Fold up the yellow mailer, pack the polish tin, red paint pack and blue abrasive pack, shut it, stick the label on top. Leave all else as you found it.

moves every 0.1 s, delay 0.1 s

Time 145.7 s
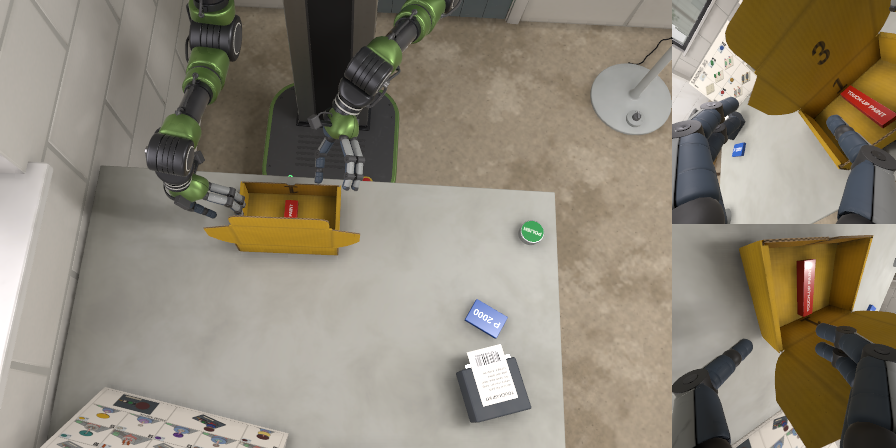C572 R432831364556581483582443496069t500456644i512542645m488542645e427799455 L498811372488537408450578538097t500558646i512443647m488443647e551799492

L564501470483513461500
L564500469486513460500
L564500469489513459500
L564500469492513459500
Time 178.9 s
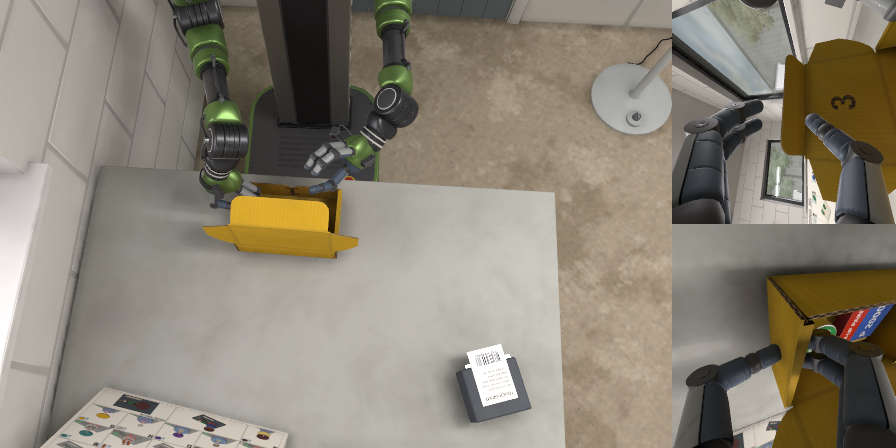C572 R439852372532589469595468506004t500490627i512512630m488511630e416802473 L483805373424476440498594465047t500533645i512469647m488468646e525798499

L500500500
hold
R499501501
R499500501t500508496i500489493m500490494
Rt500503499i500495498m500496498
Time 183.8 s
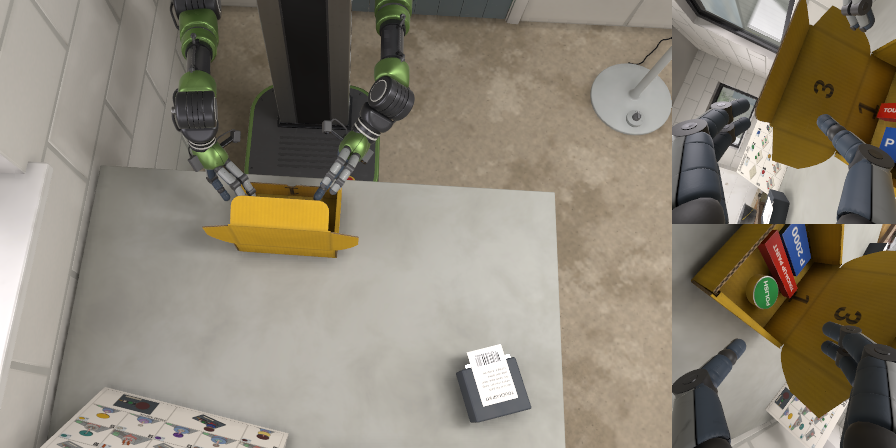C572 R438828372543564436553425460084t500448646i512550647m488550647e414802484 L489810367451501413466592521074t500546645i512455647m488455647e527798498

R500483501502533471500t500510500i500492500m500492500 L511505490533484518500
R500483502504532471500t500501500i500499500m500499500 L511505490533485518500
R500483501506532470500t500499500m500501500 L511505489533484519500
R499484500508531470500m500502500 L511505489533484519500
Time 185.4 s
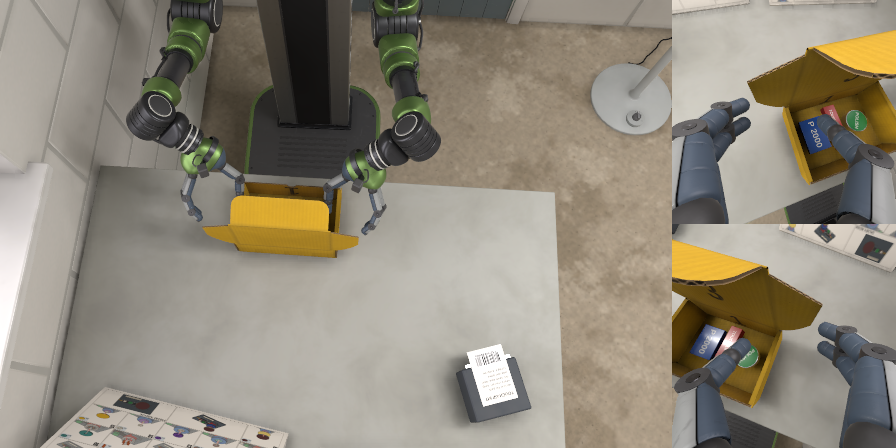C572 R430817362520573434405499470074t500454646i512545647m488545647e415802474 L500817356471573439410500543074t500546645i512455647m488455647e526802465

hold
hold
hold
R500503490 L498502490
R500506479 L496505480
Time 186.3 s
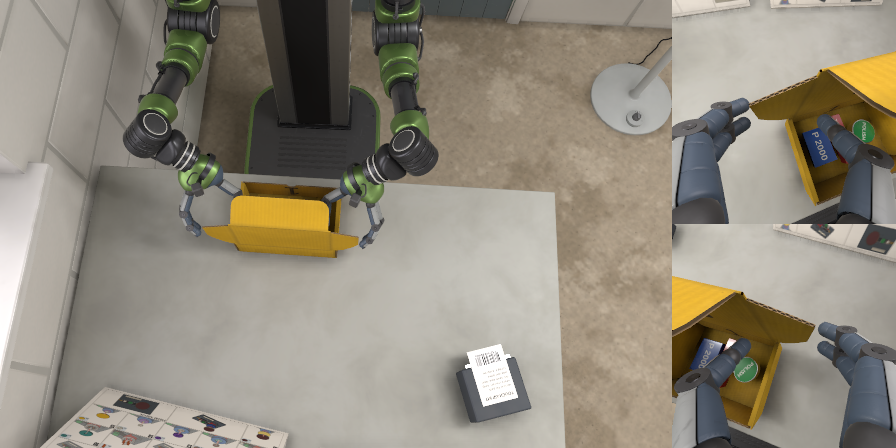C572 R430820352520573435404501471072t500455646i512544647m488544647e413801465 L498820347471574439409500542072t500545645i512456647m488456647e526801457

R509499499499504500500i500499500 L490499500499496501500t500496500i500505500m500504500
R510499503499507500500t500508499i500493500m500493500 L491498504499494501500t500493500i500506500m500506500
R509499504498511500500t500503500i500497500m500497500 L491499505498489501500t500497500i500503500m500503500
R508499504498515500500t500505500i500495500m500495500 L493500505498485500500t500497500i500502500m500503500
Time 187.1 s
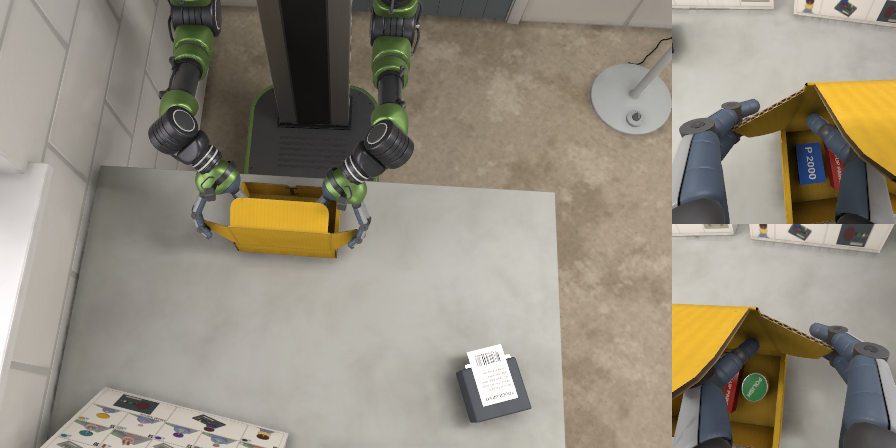C572 R435821352499572430400500501056t500465645i512534647m488541647e415802476 L494821348491572431401501513038t500524643i512472645m488467646e525802468

R508498509501533500500t500523493i500483496m500477496 L493498510501467500500t500482494i500517496m500522495
R509498506502531499500t500521493i500482495m500476495 L491498508502469501500t500488497i500513497m500519496
R509498504503527498500t500515495i500485496m500480495 L491498506503473501500t500493500i500507499m500513498
R509498502503523498500m500484496 L492498504503477502500t500497501i500502501m500508499
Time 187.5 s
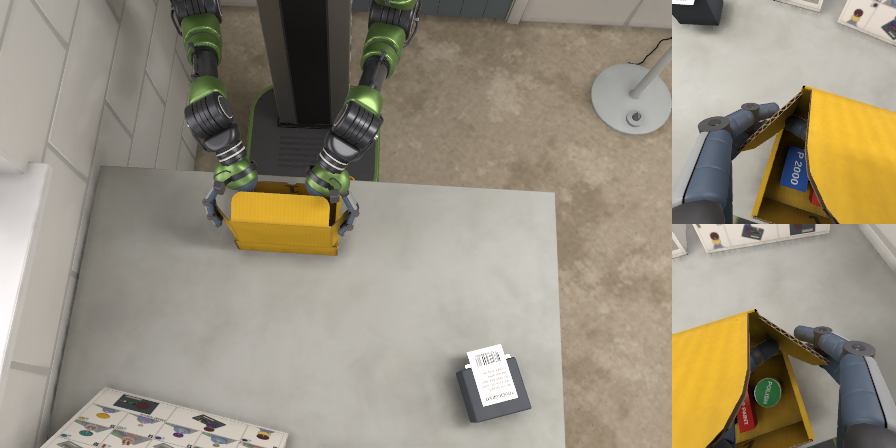C572 R437821355474573437407499538013t500488639i512514642m488521644e415802477 L492821351517573434403501476006t500509639i512490641m488482644e525802471

R508498502503518498500t500511497i500493499m500486497 L492499503503482502500t500500502i500497503m500505500
R508498502502514498500t500508498i500496500m500487497 L492499503503486502500t500499501
R508498501502509498500t500504500 L492499502502491501500t500502502i500496502m500503500
R508498501t500506499i500493499m500486496 L492499503t500500501i500500501m500507499
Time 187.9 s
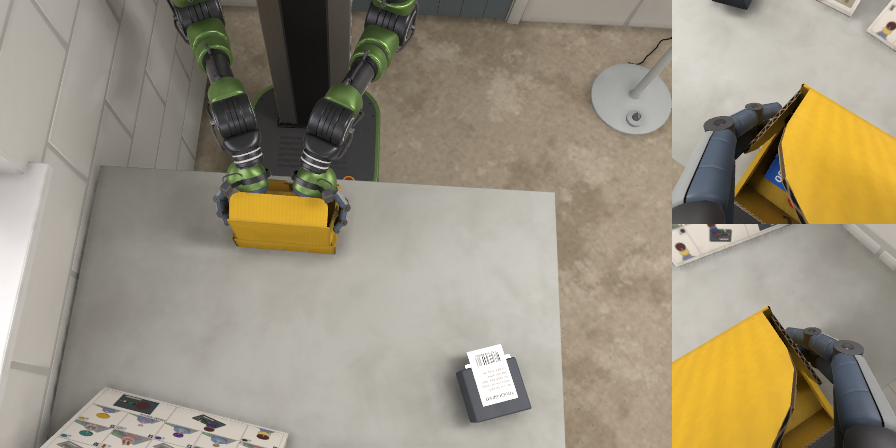C572 R439820355463576446417500556000t500495638i512508642m488516644e416802473 L490820352529576442410500456006t500509641i512489644m488482646e523802467

R507499503499497500500t500505499i500493498m500488496 L494499504499503500500t500495499i500505499m500512497
R505500505497488502500t500508497i500490497m500487496 L495500506498512499500t500492496i500508497m500514495
R502501507496476502500t500510495i500488495m500486495 L499500507496524499500t500487493i500512495m500517493
R499500508495467502500t500512494i500485493m500485494 L502500508495533499500t500489494i500512495m500514494
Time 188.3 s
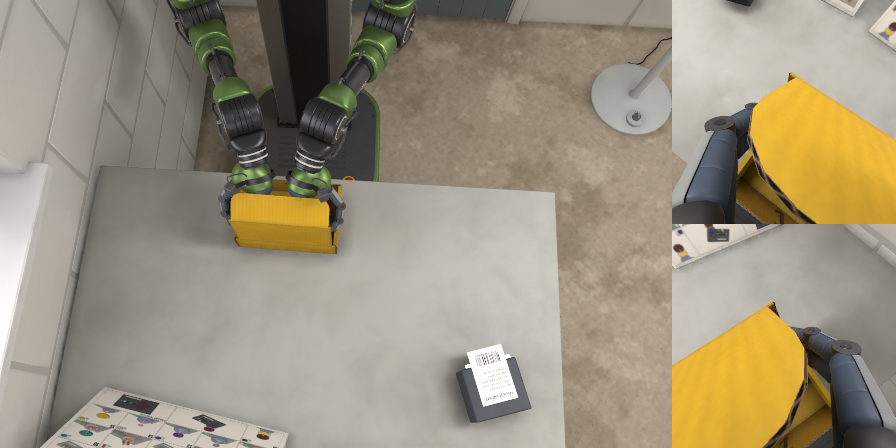C572 R441821356465575444415500552000t500496640i512509643m488513644e415802475 L488821352526575439408501461000t500505640i512489644m488488645e525802470

R497499508495463501500t500512494i500484492 L504499507495537500500t500488494i500516494m500515494
R497499507496464500500i500483492m500487495 L504499506496536500500
R499498505497474500500t500512494i500482492 L502498504497526501500i500517493
R501498502i500482491 Lt500488494i500518492
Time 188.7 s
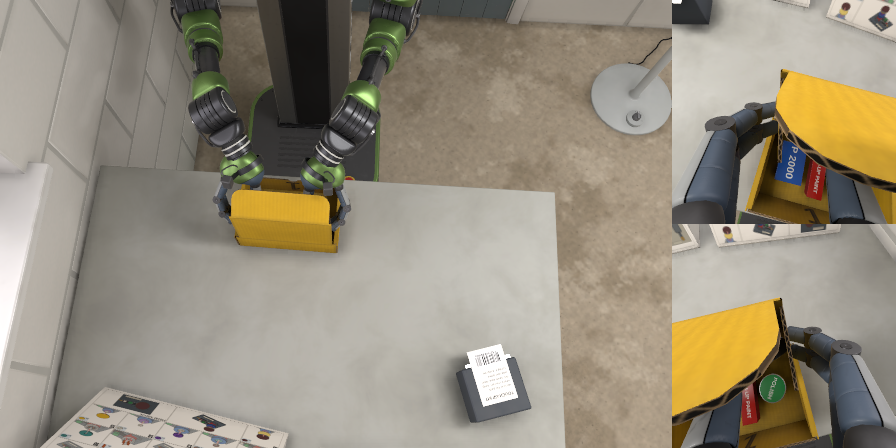C572 R440821358489572431401500515000t500496640i512510644m488511644e414802481 L489821354501572430400501499000t500504640i512488645m488489645e526802474

Ri500481490
Ri500480490
Li500519491
hold
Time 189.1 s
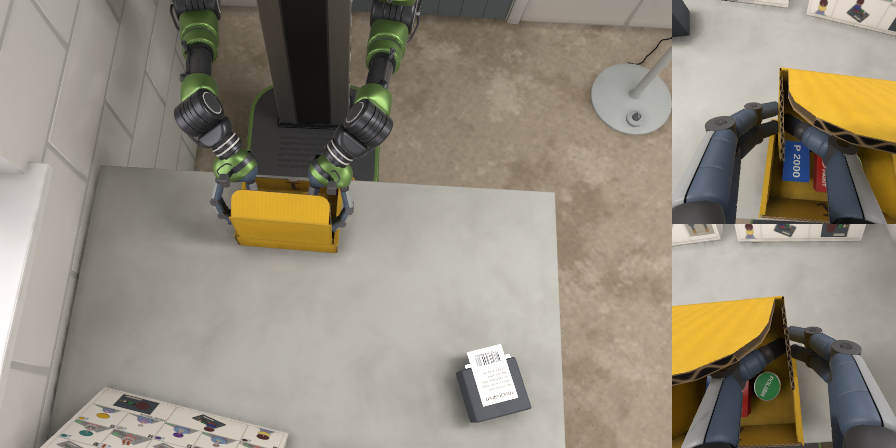C572 R440821358494571430400499508000t500496640i512510644m488511644e414802481 L489821354496571430400500506000t500504640i512488645m488489645e526802475

hold
R504499508500500499500 L496499507500502500500
R506499514499500499500 L496499512499503500500
R507501518496500500500 L495501515495503501500
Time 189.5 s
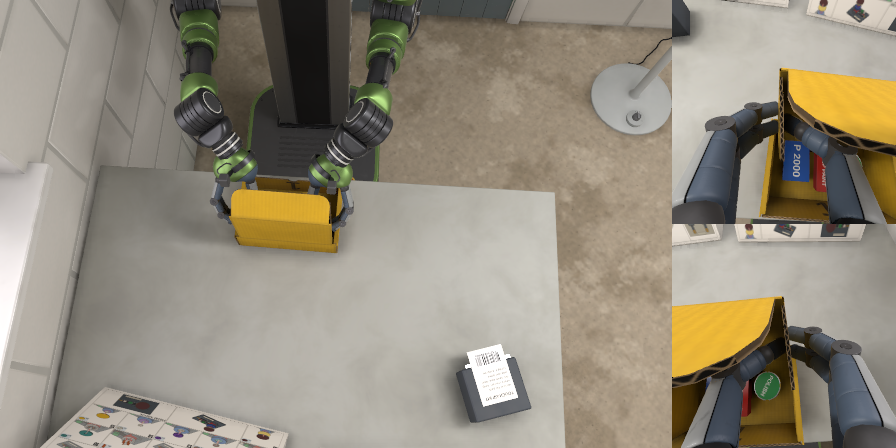C572 R440821359494571430400500509000t500496640i512510644m488511644e414802483 L489821355496571430400500506000t500503640i512488645m488489645e526802476

R508502516491499500500i500479489m500488496 L495502515491503501500
R508505515487499501500i500478488 L495504516487502502500
R508507515484499501500i500477488 L495506516485502502500t500489494i500522490m500514494
R507509516482499501500t500511494m500489496 L495509517482502502500
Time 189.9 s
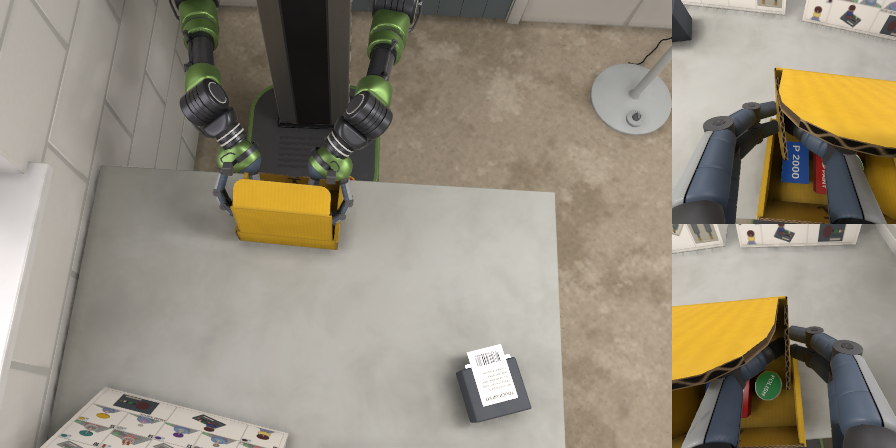C572 R441821363492563423400500510000t500497640i512512645m488511645e412800493 L489821359494563423400501508000t500503640i512486645m488489645e528801485

R507511516481498501500i500475487 L495511517481502502500
R506513516480498501500 L496513517480502502500i500524489
R506515515480498502500t500512493i500482493m500485493 L497514516480502502500t500488493i500521492m500516493
R505516514480499502500 L497516515480501502500
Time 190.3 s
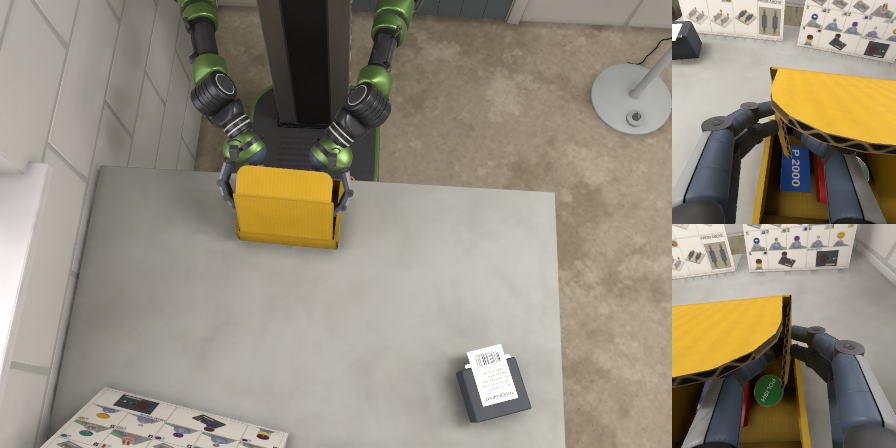C572 R442824368492544411400500509000t500497640i512514645m488511645e408797504 L489824364493544411400500508000t500503640i512484646m488489645e532798497

R505517513481499502500 L497517514481501502500
R504517510483499501500 L497517511483501501500
R503517508485499501500 L497516509485502501500t500489493
R503516506486499501500 L497515507485502501500
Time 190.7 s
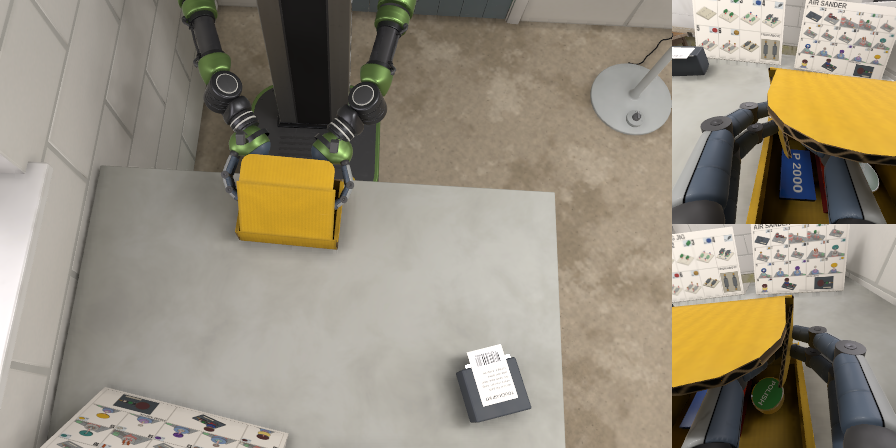C572 R443828373491523403400501509000t500497640i512515645m488511645e405796508 L489828369493523403400500507000t500502640i512483646m488489645e534796502

R503517505486499502500 L497515506485502501500
R503517505485499502500 L497516506484501501500
R502517504484499502500 L497515505484501501500
R502516504484499501500 L497514505485501501500
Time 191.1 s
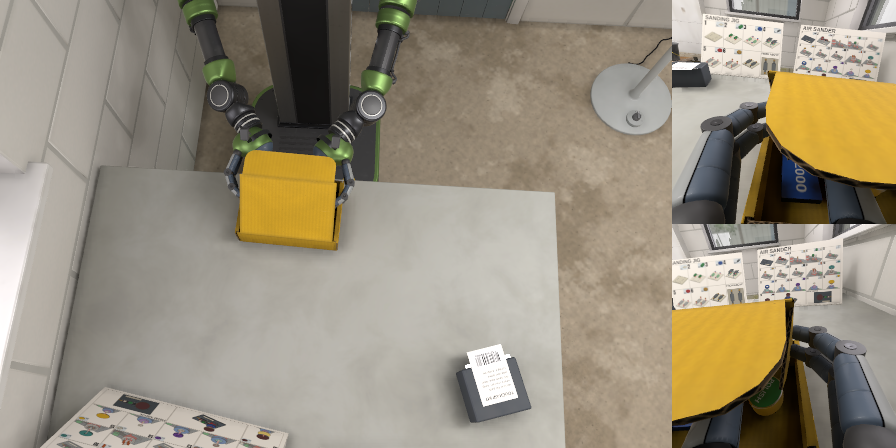C572 R443832375491506401400500509000t500498640i512515645m488511645e404796507 L489832371492505400400500508000t500502640i512483646m488489645e534797501

R502514503486500501500 L496513504486502501500
R502513502487500501500 L497511503487501501500
R501509501491500501500 L497508502490501500500
hold
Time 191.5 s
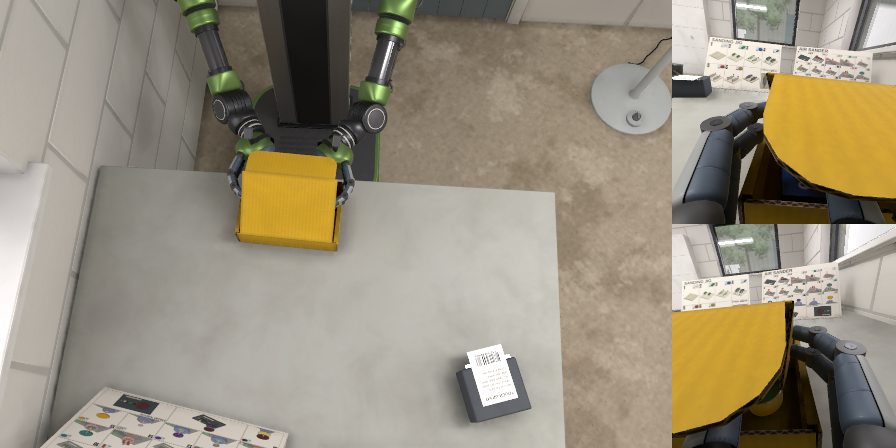C572 R444836377491488401400500509000t500498640i512515645m488511645e406798502 L490836372492489401400500508000t500503640i512483646m488489645e533798496

hold
hold
hold
R500501499t500507496i500488496m500491496 L501499500
R498500500t500501499i500498499m500498499 L505498500
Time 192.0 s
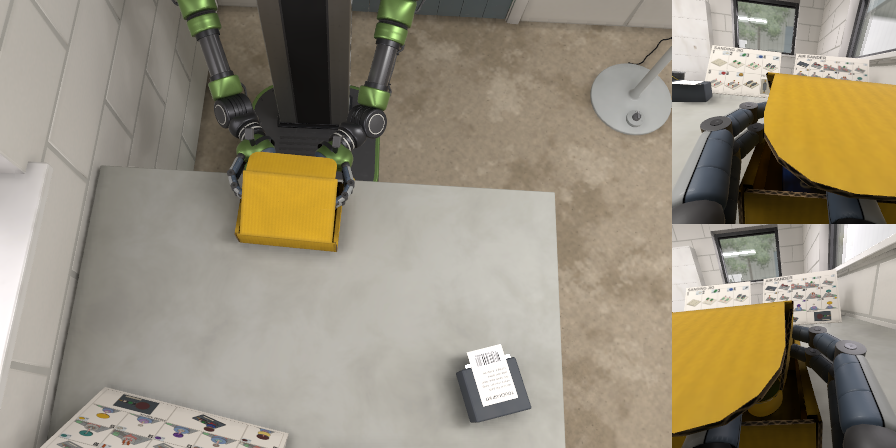C572 R443837377491486401400500509000t500497640i512515645m488511645e406798501 L490837372492486401400500508000t500503640i512483646m488489645e532799495

R497500502t500499500i500501500m500501500 L505498500
R497500508t500497500i500502500m500502500 Li500519493
R498499524500497500500t500497500i500503500m500502500 L501499500
R498498539500495500500t500499500i500499500m500498499 L500499501500500500500
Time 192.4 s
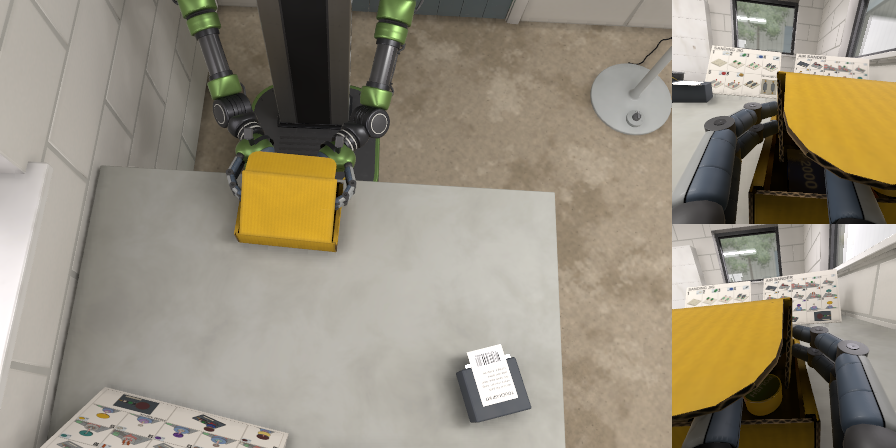C572 R443837378492486401400500508004t500496640i512518646m488516646e405797504 L491837372491486401400500509000t500503640i512488645m488489645e532798496

R489498547499493500500t500489502i500507500m500505499 Lt500486492m500517492
R479498545499494500500t500478504i500516501m500516500
R468499540500500500500t500468504i500525501m500527500
R462498534501508500500t500468503i500526501m500526501 L501500500
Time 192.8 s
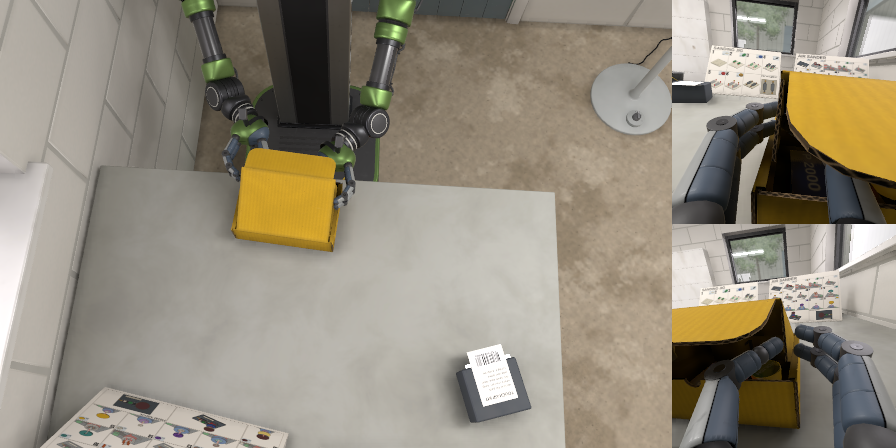C572 R439836393499486401400500501027t500481643i512527646m488524646e407792517 L491837372491486401400500509000t500503640i512489645m488489645e532798496

R458493527502514499500t500477501i500516500
R458483520504515499500i500507499 L501500500
R462466510509514497500i500501500 Li500514495
R470451500514512495500
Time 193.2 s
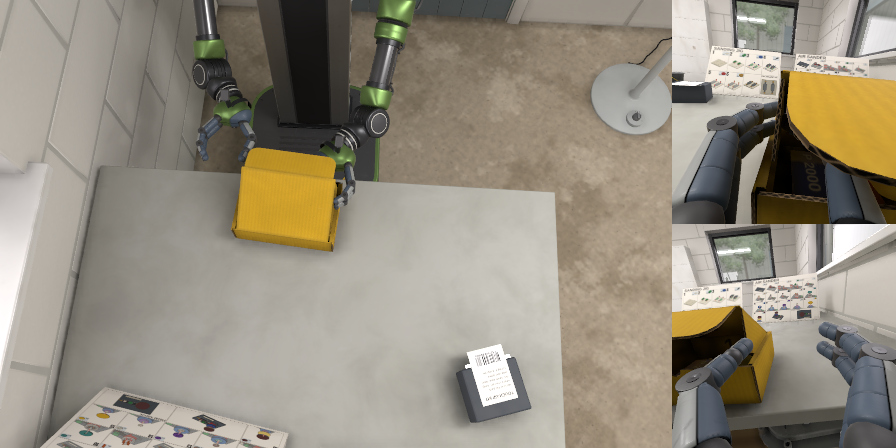C572 R425833402485490402401501515074t500454645i512546646m488545646e415786529 L491837372491486401400501509000t500503640i512489645m488489645e532798496

R485446491517505495500
R499450486519498497500
R514460481519489500500
R525469479521482501500
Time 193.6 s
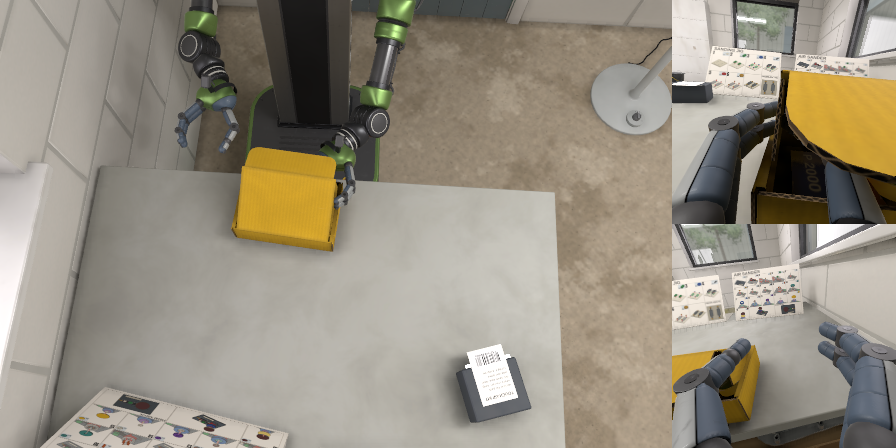C572 R420816399481510402402502519075t500454645i512546647m488546646e420780537 L491837372491486401400500509000t500503640i512490646m488489645e532798496

R534478477523476502500
R539485478526472503500
R543492480529469504500
R545499483531468506500
